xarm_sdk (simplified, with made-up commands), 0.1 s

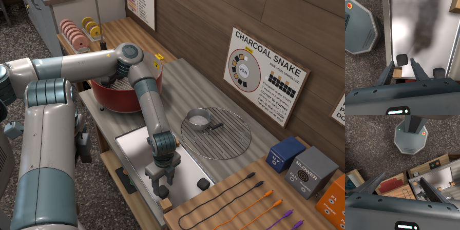R 380 -80 442, 0 0 -100, 0 100 0, 128. L 574 149 57, 0 0 -100, 74 67 0, 57. Base. Camera 577 -454 1034, 3 72 -70, 100 0 3
right.set_servo_cartesian([380.5, -80.3, 441.5, -179.9, 0.0, -180.0])
right.set_gripper_position(850)
left.set_servo_cartesian([574.4, 149.1, 56.5, 180.0, 0.2, 131.9])
left.set_gripper_position(381)
base.move(0.0, 0.0, 0.0)

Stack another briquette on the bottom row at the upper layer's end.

right.set_servo_cartesian([380.1, -80.6, 441.7, -179.8, 0.0, -180.0])
left.set_servo_cartesian([571.9, 151.0, 35.6, 180.0, 0.1, 131.9])
base.move(-1.0, -0.7, 0.1)
